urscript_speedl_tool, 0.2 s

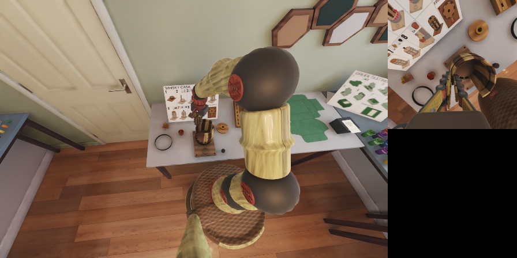R 30 731 475, -1 100 1, 84 2 -54, 6. Base. Camera 945, 0 87 50, 100 0 0

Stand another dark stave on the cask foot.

speedl(in_tool([0.001, -0.002, 0.008, 0.00, 0.00, 0.00]), a=5)
rq_move(255)
set_base([0.000, 0.000, 0.00])
